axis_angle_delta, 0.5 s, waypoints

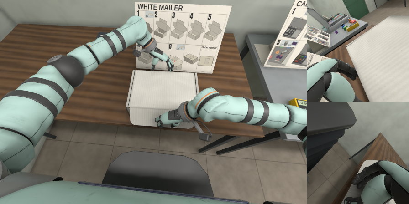R 293 -25 79, 4 0 -100, -2 100 0, 27, tips 13 20 104, 18 59 106, 4 60 105. L 542 18 96, -24 0 -97, -8 100 2, 63, tips 11 -2 105, 17 -77 106, 4 -79 105. Base. Head 6 54. Camera 129 6 568, 47 6 -88, 10 -100 -1

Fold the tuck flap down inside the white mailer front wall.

right position: 0.8 0.0 0.0; rotation: -0.08 -0.97 -0.21 1.4; gripper: 2.8; thumb: 0.0 0.0 0.0; index: 0.0 0.0 0.0; middle: -0.2 0.1 0.1
left position: -0.1 0.0 0.0; rotation: -0.32 0.60 -0.74 0.1; gripper: 5.6; thumb: 0.1 -0.7 0.0; index: 0.1 0.4 0.0; middle: 0.0 0.2 0.0
base: 0.0 0.0 0.0
